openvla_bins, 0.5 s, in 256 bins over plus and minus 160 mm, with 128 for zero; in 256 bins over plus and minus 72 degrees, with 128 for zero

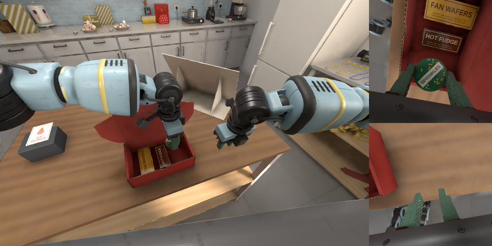R 146 77 496, -7 57 82, 94 -25 25, 30. L -45 61 496, 0 70 71, -35 -67 66, 55. Base. Head -7 46. Camera 534, 0 -69 -72

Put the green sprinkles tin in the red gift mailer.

128 128 128 128 128 128 69 139 126 132 127 128 127 118 128 128 128 128 128
